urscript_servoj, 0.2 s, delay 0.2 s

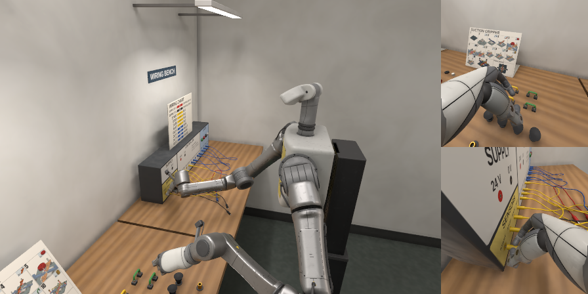R joints 36 11 -32 67 -14 -87 144, 767 -223 53, 60 9 -80, -7 -98 -17, 0, tips 18 39 122, 19 60 123, 7 49 68, -11 46 60. L joints -18 52 -1 137 26 -57 84, 482 397 184, 34 -49 -80, -82 -57 0, 12, tips 17 -31 122, 18 -71 123, 7 -46 80, -11 -43 71. Torso joints 804. Base. Camera 133 1091 932, 22 -90 -37, -97 -25 2
servoj([0.6335, 0.1923, -0.5647, 1.1654, -0.2385, -1.5145, 2.5174]) # right
rq_move(255) # right
set_thumb([0.018, 0.039, 0.122]) # right
set_index([0.019, 0.060, 0.123]) # right
set_middle([0.007, 0.049, 0.068]) # right
set_ring([-0.011, 0.046, 0.060]) # right
servoj([-0.3187, 0.9103, -0.0123, 2.3827, 0.4486, -1.0029, 1.4620]) # left
rq_move(227) # left
set_thumb([0.017, -0.031, 0.122]) # left
set_index([0.018, -0.071, 0.123]) # left
set_middle([0.007, -0.046, 0.080]) # left
set_ring([-0.011, -0.043, 0.071]) # left
set_torso([0.804])
set_base([0.000, 0.000, 0.0000])

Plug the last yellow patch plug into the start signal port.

servoj([0.6559, 0.1873, -0.5627, 1.1232, -0.2311, -1.4935, 2.5203]) # right
set_thumb([0.021, 0.065, 0.109]) # right
set_index([0.024, 0.038, 0.109]) # right
servoj([-0.3157, 0.9103, -0.0143, 2.3807, 0.4487, -1.0040, 1.4622]) # left
rq_move(228) # left
set_middle([0.007, -0.047, 0.080]) # left
set_ring([-0.011, -0.043, 0.070]) # left
